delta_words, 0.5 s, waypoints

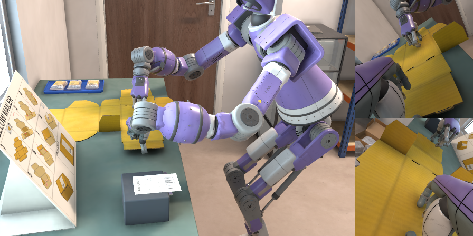R -120 662 1419, -2 100 2, -4 2 -100, 29, tips 16 16 107, 16 77 106, 6 44 75, -10 40 66. L -102 637 1119, -4 98 21, 31 21 -93, 31, tips 15 -14 108, 16 -77 107, 6 -44 74, -10 -40 66. Base. Camera 1480, 1 44 90, 100 -2 0

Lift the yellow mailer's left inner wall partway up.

R right 1 down 16 away 1 tipaway 1 tipright 1 open 7t500499499i497513506m500500500r500500499 L left 6 up 48 away 31 tipaway 20 tipleft 3 close 6t502494497i500500500m500500499r500500500 B500500500
